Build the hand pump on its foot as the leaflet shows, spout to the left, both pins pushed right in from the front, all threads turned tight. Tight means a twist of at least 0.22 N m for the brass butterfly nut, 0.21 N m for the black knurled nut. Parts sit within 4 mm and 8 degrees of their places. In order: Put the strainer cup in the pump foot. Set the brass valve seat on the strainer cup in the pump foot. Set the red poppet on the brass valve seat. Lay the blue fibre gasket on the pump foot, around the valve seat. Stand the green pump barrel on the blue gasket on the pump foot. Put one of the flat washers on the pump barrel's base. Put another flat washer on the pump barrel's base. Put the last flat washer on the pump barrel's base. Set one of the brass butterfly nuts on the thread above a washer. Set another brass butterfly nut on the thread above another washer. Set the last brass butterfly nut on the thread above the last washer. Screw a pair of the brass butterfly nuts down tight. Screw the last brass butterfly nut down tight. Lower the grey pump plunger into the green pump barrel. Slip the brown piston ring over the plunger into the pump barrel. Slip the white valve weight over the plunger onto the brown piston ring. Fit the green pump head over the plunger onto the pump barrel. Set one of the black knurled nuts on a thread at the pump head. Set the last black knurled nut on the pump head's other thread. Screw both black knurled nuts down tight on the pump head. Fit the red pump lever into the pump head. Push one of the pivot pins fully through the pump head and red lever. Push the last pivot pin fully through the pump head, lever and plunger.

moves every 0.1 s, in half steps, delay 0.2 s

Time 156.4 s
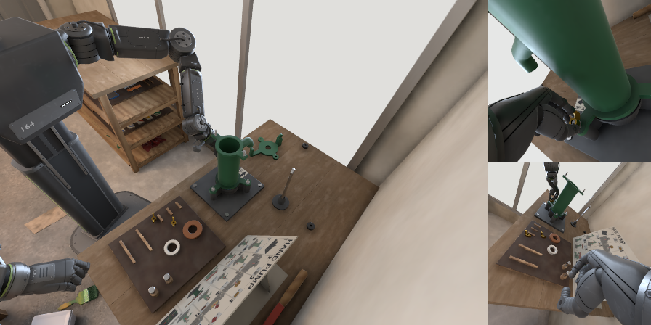C551 R407661287500600500591500541010t514523591i514555592m506537562r492534556l482533550e317592267 L490689408504600497400503494006t512471605i520452606m504452605r491464547l482465543e447603468

Lt500501500i500499500m500499500
Lt500501500i500499500m500499500
Lt500502500i500498500m500498500
L497498501t500502500i500498500m500498500
Lt501505499i500494499m500495499r500501501l500500501
Lt501507499i499492499m500491499l500500502
Lt501505499i499494499m501492499r500502505l500502504
Lm501497500r500501504l500501503
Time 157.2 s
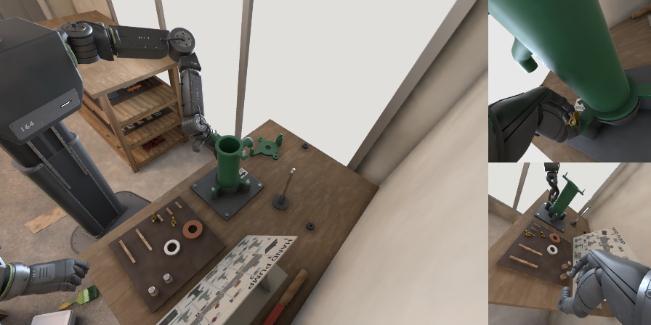C551 R407661287500600500591500541010t514523591i514555592m506537562r492534556l482533550e317592267 L489689408504600497400503494014t511475605i521448606m504448606r491464547l482465543e447603468

Ll501502504
Lr500500502l501501503
hold
Lr500500502
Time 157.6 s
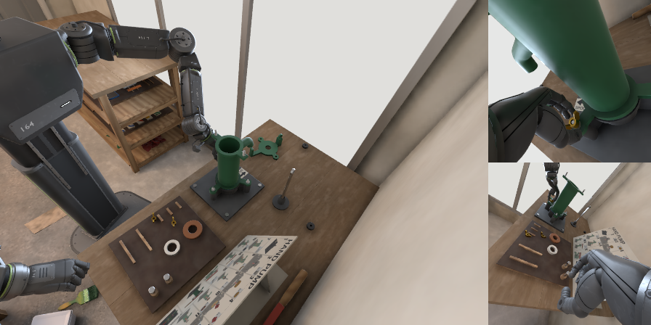C551 R407661287500600500591500541010t514523591i514555592m506537562r492534556l482533550e317592267 L489689408504600497400503494025t512479604i520442605m505441605r491466551l481466547e447603468

Ll500500501
Lr500500502
hold
Ri500501501m500500501 Lr500500502
Rt501495507i500508508m499501510
Rt500482513i500520513m498510528
Rt501472513i503529511m499535540
